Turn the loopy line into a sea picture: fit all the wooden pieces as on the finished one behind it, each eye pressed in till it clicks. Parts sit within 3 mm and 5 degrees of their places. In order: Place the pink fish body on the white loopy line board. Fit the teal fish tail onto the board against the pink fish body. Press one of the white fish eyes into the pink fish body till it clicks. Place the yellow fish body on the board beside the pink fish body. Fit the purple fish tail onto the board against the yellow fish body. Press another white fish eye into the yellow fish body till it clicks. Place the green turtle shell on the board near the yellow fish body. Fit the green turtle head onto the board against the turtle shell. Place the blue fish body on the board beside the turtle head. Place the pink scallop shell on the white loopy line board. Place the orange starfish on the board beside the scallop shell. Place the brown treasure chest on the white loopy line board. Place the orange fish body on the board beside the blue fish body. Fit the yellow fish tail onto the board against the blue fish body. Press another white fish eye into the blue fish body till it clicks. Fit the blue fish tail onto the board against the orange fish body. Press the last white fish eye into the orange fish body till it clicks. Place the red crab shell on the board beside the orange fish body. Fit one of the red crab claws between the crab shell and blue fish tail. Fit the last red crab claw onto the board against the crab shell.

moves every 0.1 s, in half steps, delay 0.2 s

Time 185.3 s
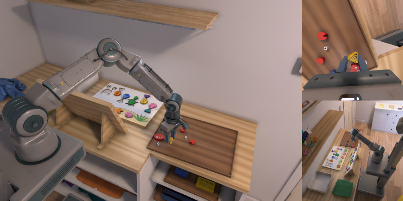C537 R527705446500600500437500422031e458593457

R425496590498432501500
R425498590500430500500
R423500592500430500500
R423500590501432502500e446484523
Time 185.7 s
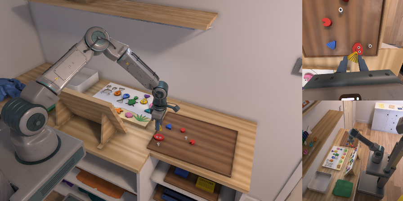C537 R511703465500600500483500402031e445586463

R423500590501432502500
R423500590500432500500
R425500590500432500500
R425500590500430500500
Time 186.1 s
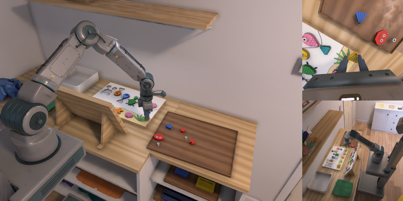C537 R497703481500600500527500404031e434583467

R425500592500430500500
R423500590500432500500
R423500590500432500500
R424502588500432500500e460514520
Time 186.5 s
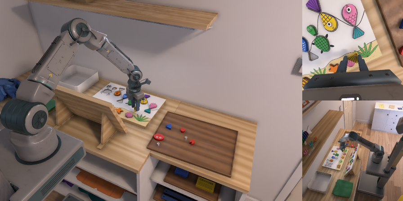C537 R481703501500600500571500429031e426582471

R429502584500436500500
R435506576500442500500
R449510559500454500500
R463514543500466500500
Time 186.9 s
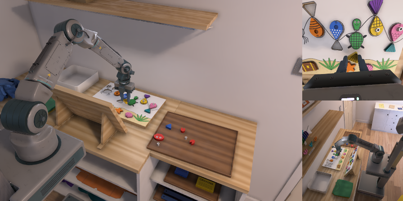C537 R465703519500600500596500471031e419586475

R478514525500480500500
R489510514500490500500
R497504505
hold
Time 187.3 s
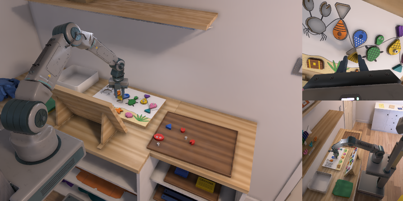C537 R459706527500600500600500493031e417589477

hold
hold
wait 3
R499512498500498500500
R499522498
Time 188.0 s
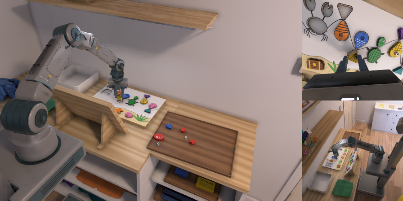C537 R459706528500600500600500493031e417589477

R499524498500498500500
R500520500
R500516500
R500514500
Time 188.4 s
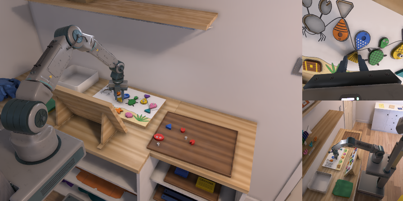C537 R458711527500600500600500495031e418592478

R500512500
R500514500
hold
hold
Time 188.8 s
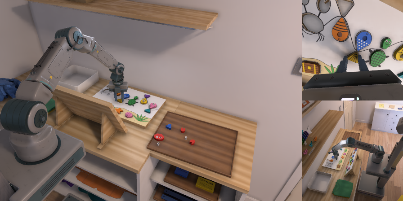C537 R458713527500600500600500495031e418593479

R500506500500500500510
R500506500500500500509
hold
hold
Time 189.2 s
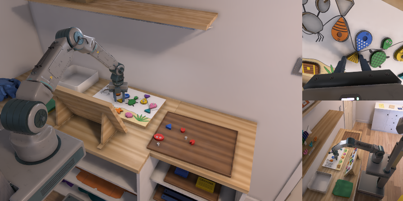C537 R458713527500600500600500495040e418594479

R502498501
R502494501
R502482499
R503468497
R517462487500504500500
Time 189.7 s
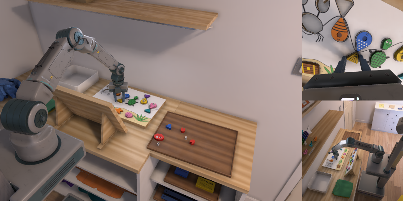C537 R459712528500600500600500495040e418593478

R538468468500510500500
R566478449500516500500e530478481
R587490430500520500500e546484478
R600498422500522500500e558490476
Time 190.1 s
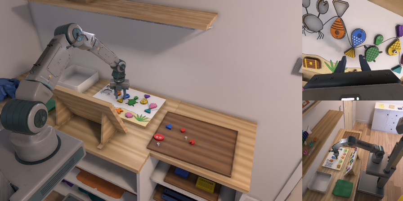C537 R464706523500600500600500490040e421587475

R602500417500522500500e563494475
R602500417500522500500e565498472
R602500417500524500500e564502470
R602500417500524500500e564506468
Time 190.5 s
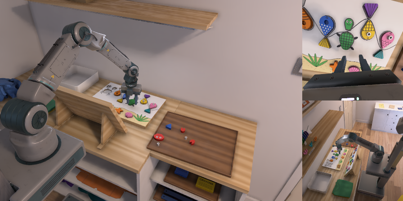C537 R487705504500600500596500472040e434585469

R600500417500524500500e564512468
R601500419500522500500
R603500419500522500500
R602498417500524500500
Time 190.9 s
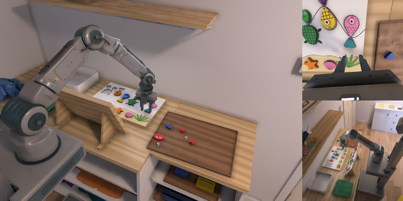C537 R506705489500600500591500458040e448588462

R600500417500524500500
R599500420500522500500
R601500419499522498500e559540461
R596502423499522498500
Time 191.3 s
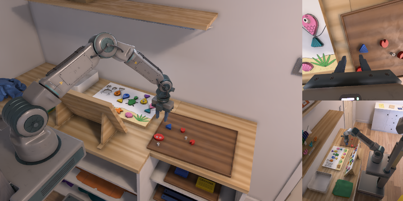C537 R527705471499600500582501443040e462593453

R587508430500520500500
R574512440500516500500
R555518454500512500500
R534516473499508498500
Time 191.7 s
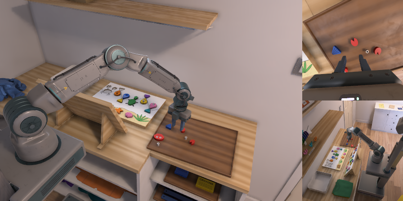C537 R549706454499600500572500430040e474603444

R517510487499506498500
R509504495
hold
hold
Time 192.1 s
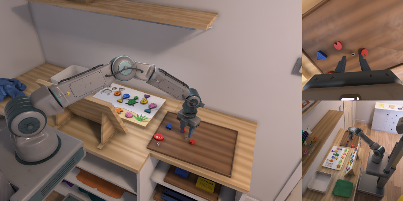C537 R553709450500600500568500427040e477608440

hold
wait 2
R501510502500500500481
R501520502500498500500
R501528502
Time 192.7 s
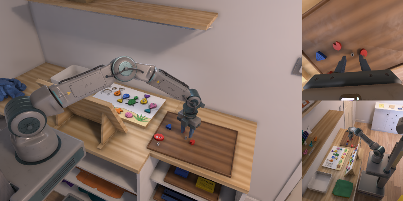C537 R554709450500600500568500427038e477609441

R500526500
R498520501
R498512501
hold
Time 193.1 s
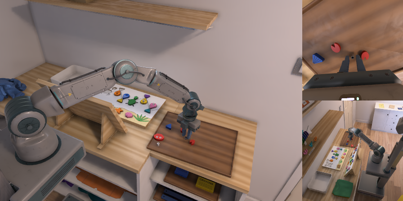C537 R554714450500600500569500427021e478612440

hold
hold
R500500500500500500479
hold
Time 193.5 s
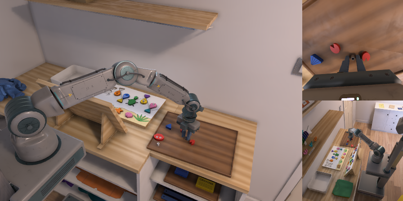C537 R554715450500600500569500427021e478613440

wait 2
R500498500
R500492500
R499478502
R492460509
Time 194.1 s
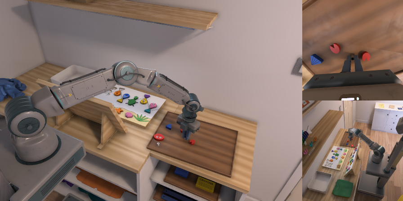C537 R554715450500600500569500427011e478612440

R475452526
R452452550e457446538
R432462573500498500500e443448553
R420478587e440458556
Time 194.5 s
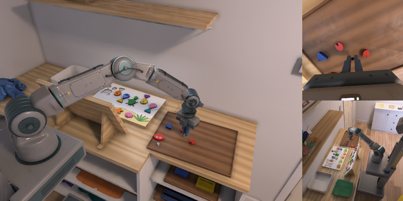C537 R550707454500600500569500427011e473603445

R415490591e439468554
R415498591501498502500e440476550
R413498591e437480548
R413500591500498500500
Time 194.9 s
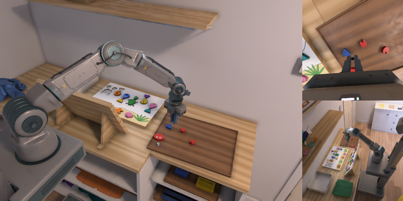C537 R533703472500600500570500428011e460596456

R413500593500498500500
R413500593
R413500591501498502500
R413500591
